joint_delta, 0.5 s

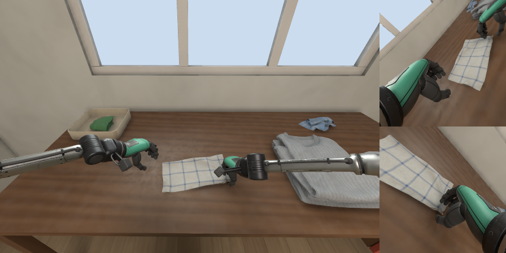R joints 94 46 -123 105 34 -42 82, 509 -155 828, 1 0 -100, 99 16 1, 36, tips 15 21 124, 21 72 125, 4 72 125, -13 72 121, -28 74 109. L joints 81 63 -97 108 61 -25 25, 521 154 911, 14 -17 -97, -80 55 -22, 40, tips 15 -19 124, 21 -74 125, 4 -74 126, -13 -74 122, -28 -76 109. Torso joints 298. Base. Head 0 32. Camera 122 0 1369, 81 0 -59, 0 -100 0

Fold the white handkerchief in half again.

R489496502491491504505501t500500500i500500500m499500501r500500500l500500500 L500500500500500500500499t500500500i500501500m500500500r500500500l500500500 B500500500
